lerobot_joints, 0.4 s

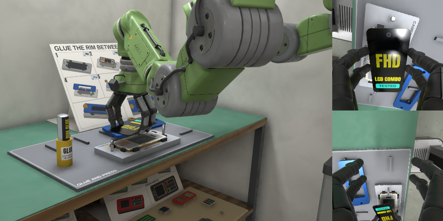R joints 7 -36 95 51 125 141 -62, 442 -242 976, 0 0 -100, -100 0 0, 86, tips 18 -51 146, 18 51 147, -18 51 147, -18 -51 147. L joints -25 -6 45 77 66 -154 -77, 451 24 925, 0 0 -100, 98 21 0, 66, tips 18 42 147, 18 -40 146, -18 -40 146, -18 42 147. Torso joints 767. Base. Camera -182 646 1192, 62 -75 -24, -76 -64 4
{"right_j1.pos": 6.9, "right_j2.pos": -35.8, "right_j3.pos": 94.5, "right_j4.pos": 51.0, "right_j5.pos": 124.7, "right_j6.pos": 141.4, "right_j7.pos": -61.7, "right_grip.pos": 68, "right_thumb_x.pos": 18.4, "right_thumb_y.pos": -51.0, "right_thumb_z.pos": 146.4, "right_index_x.pos": 18.4, "right_index_y.pos": 50.8, "right_index_z.pos": 146.7, "right_middle_x.pos": -18.4, "right_middle_y.pos": 50.9, "right_middle_z.pos": 146.7, "right_ring_x.pos": -18.4, "right_ring_y.pos": -50.9, "right_ring_z.pos": 146.6, "left_j1.pos": -25.1, "left_j2.pos": -6.2, "left_j3.pos": 45.2, "left_j4.pos": 76.6, "left_j5.pos": 65.6, "left_j6.pos": -154.4, "left_j7.pos": -77.1, "left_grip.pos": 52, "left_thumb_x.pos": 18.2, "left_thumb_y.pos": 41.9, "left_thumb_z.pos": 146.6, "left_index_x.pos": 18.4, "left_index_y.pos": -40.2, "left_index_z.pos": 146.4, "left_middle_x.pos": -18.4, "left_middle_y.pos": -39.7, "left_middle_z.pos": 146.5, "left_ring_x.pos": -18.4, "left_ring_y.pos": 42.4, "left_ring_z.pos": 146.6, "t1.pos": 766.7, "forward.pos": 0.0, "left.pos": 0.0, "turn_left.pos": 0.0}

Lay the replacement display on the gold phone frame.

{"right_j1.pos": 6.8, "right_j2.pos": -35.8, "right_j3.pos": 94.5, "right_j4.pos": 51.0, "right_j5.pos": 124.7, "right_j6.pos": 141.4, "right_j7.pos": -61.7, "right_grip.pos": 68, "right_thumb_x.pos": 18.4, "right_thumb_y.pos": -51.2, "right_thumb_z.pos": 146.4, "right_index_x.pos": 18.4, "right_index_y.pos": 51.2, "right_index_z.pos": 146.7, "right_middle_x.pos": -18.4, "right_middle_y.pos": 51.4, "right_middle_z.pos": 146.7, "right_ring_x.pos": -18.4, "right_ring_y.pos": -51.2, "right_ring_z.pos": 146.6, "left_j1.pos": -26.7, "left_j2.pos": -3.8, "left_j3.pos": 36.2, "left_j4.pos": 81.2, "left_j5.pos": 61.2, "left_j6.pos": -149.3, "left_j7.pos": -92.5, "left_grip.pos": 41, "left_thumb_x.pos": 18.2, "left_thumb_y.pos": 32.2, "left_thumb_z.pos": 145.8, "left_index_x.pos": 18.4, "left_index_y.pos": -26.7, "left_index_z.pos": 144.5, "left_middle_x.pos": -18.4, "left_middle_y.pos": -26.1, "left_middle_z.pos": 144.5, "left_ring_x.pos": -18.4, "left_ring_y.pos": 27.9, "left_ring_z.pos": 145.5, "t1.pos": 766.7, "forward.pos": 0.0, "left.pos": 0.0, "turn_left.pos": 0.0}
